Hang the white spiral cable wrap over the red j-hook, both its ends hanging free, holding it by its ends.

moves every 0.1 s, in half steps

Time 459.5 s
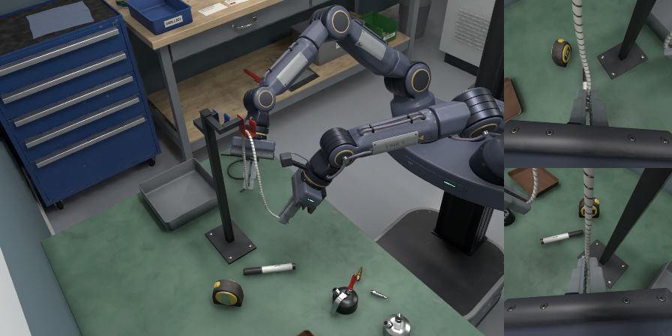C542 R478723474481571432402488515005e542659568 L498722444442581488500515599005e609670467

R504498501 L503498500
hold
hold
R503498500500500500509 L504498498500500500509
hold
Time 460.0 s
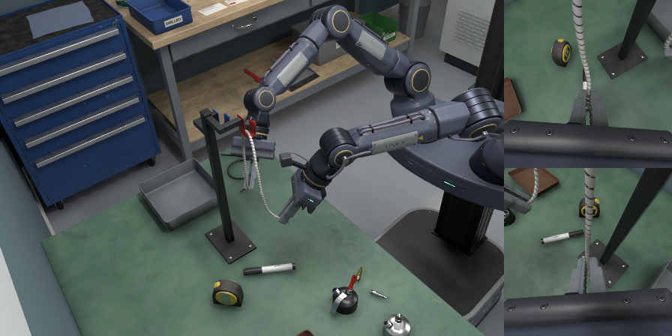C542 R478723474481571432402488515005e542659568 L498722444443581488500515599005e609670467

R503498500500500500510 L503498500500500500510
hold
hold
hold
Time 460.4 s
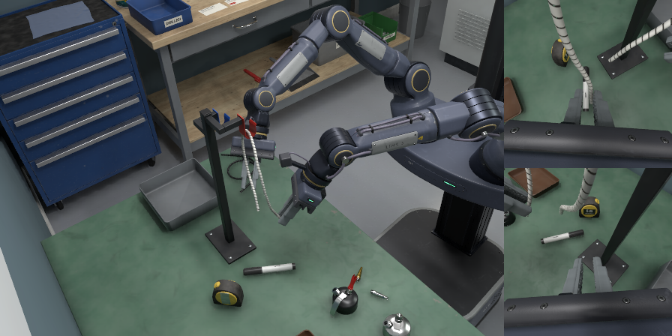C542 R478724474481571432402488515015e542659568 L498722444443581488500515599015e609670467

R503498500500500500513 L503498500502500501513
R502498501
hold
L504498501
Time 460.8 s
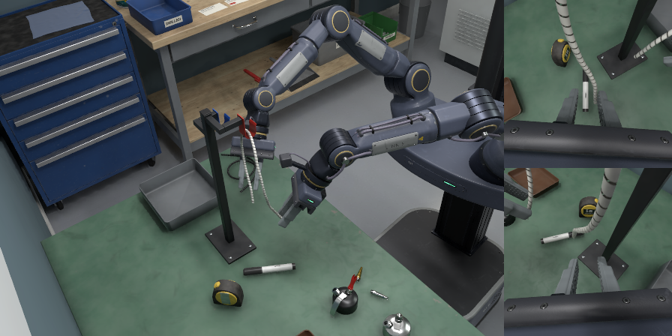C542 R478724474481571432402488515028e542659568 L498722444442581488500514599028e609670467

R506496502499500502509 L507496501500500500509
R511490515 L520488502
R518480534500500500507 L537478506500500500507
R528466559 L560464510
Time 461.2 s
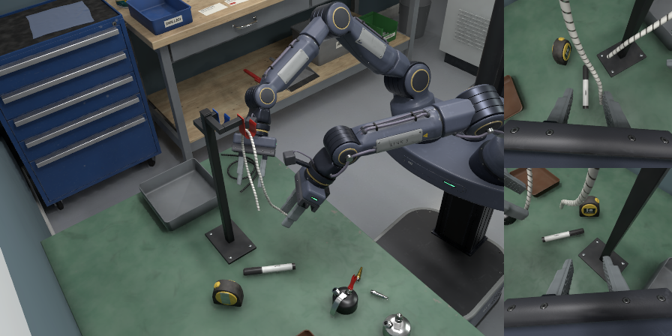C542 R479722478481571432402488516044e544657571 L501720445442581488500514599044e612666467

R535458576500500500504 L579454513500500500504e572436491
R537456583 L584450513e579436492
R536458577 L580454512e574446498
R528468559 L560464510e555462501
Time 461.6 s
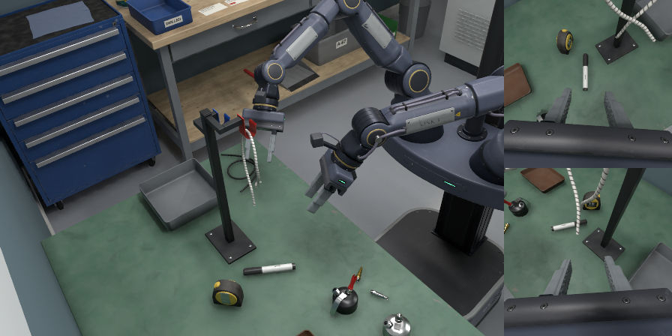C542 R486714493480570432402488516048e553649584 L517710447442581488500514599048e628652466

R518480537 L540478506
R510490516 L520488502
R505496504500500500503 L508496499500500500503
L504498501
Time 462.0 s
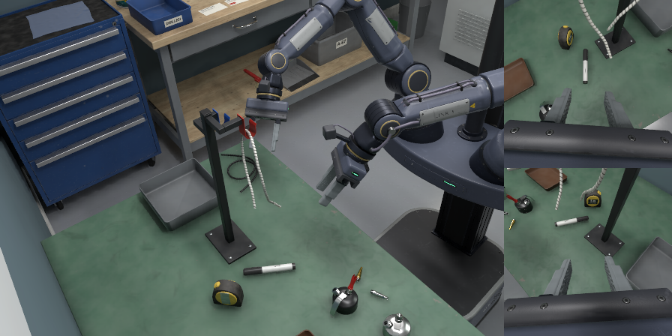C542 R488711498480570432402488516048e556646588 L522708448442581488500514599048e633649466

hold
hold
R502498501500500500503
R502498501500500500503
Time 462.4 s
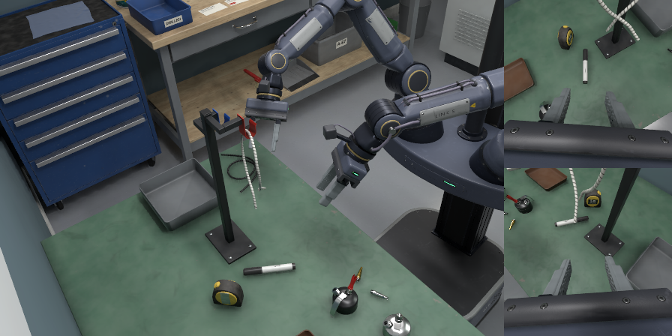C542 R488711498480570432402488516051e556646588 L522708448442581488500514599051e633649466

hold
hold
hold
hold
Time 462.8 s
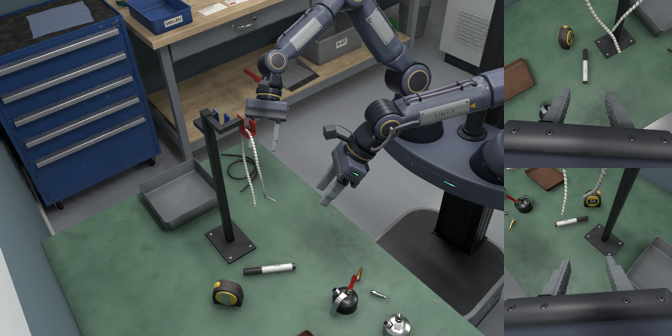C542 R488711498480570432402488516051e556646588 L522708448442581488500514599051e633649466

hold
hold
hold
hold
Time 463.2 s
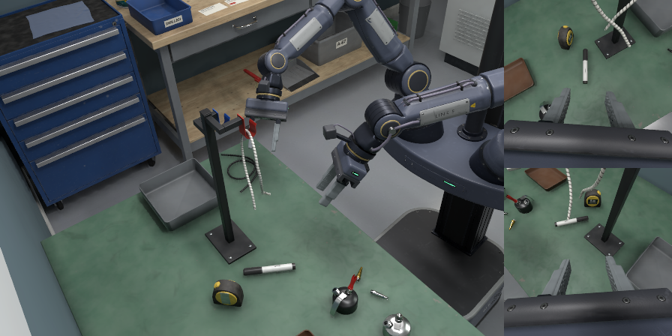C542 R488711498480571432402488516051e556646588 L522708448442581488500514599051e633649466

hold
hold
hold
hold
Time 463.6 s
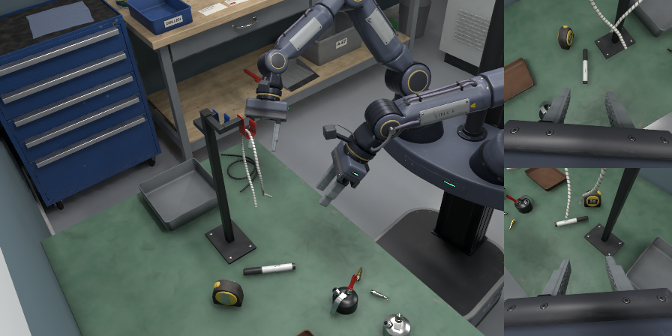C542 R488711498480571432402488516051e556646588 L522708448442581488500514599051e633649466

hold
hold
hold
hold
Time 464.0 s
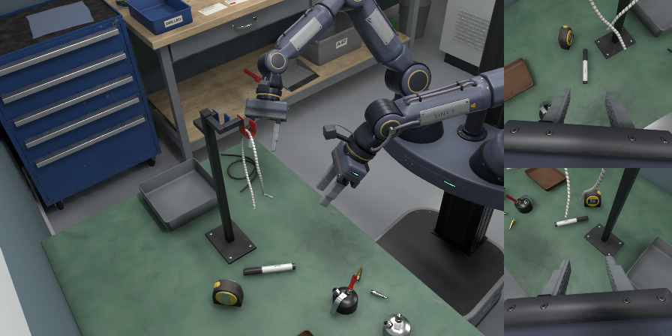C542 R488711498480571432402488516051e556646588 L522708448442581488500514599051e633649466

hold
hold
hold
hold
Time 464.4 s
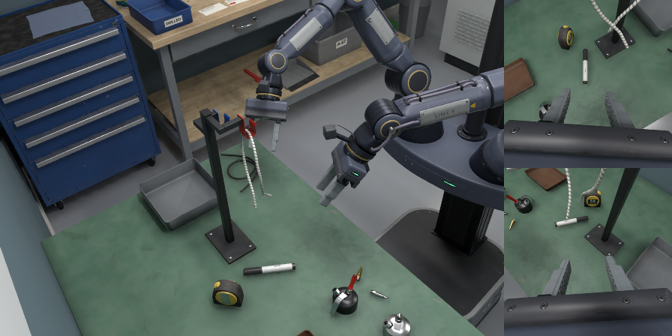C542 R488711498480571432402488516051e556646588 L522708448442581488500514599051e633649466

hold
hold
hold
hold
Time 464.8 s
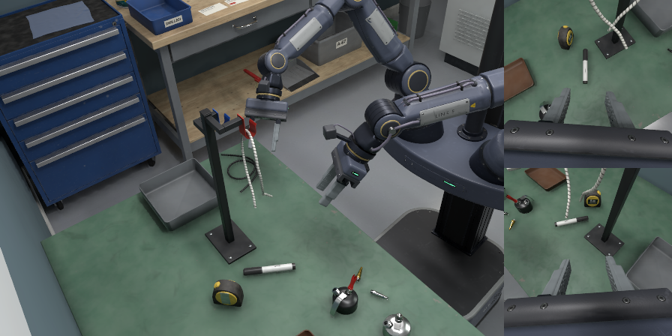C542 R488711498480571432402488516051e556646588 L522708448442581488500514599051e633649466

hold
hold
hold
hold
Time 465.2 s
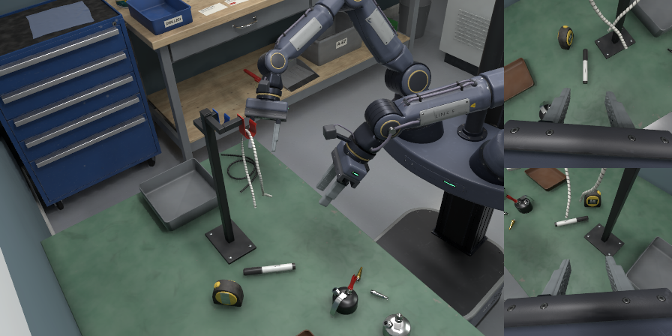C542 R488711498480571432402488516051e556646588 L522708448442581488500514599051e633649466

hold
hold
hold
hold
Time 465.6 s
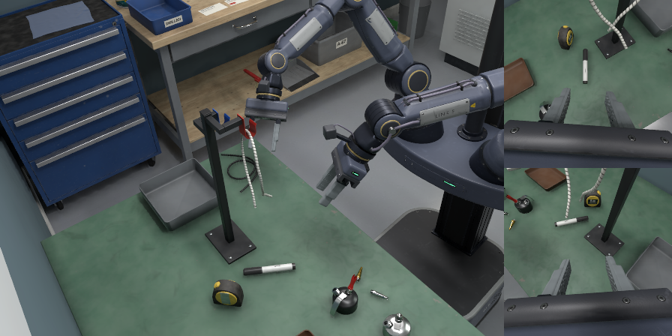C542 R488711498480571432402488516051e556646588 L522708448442581488500514599051e633649466

done
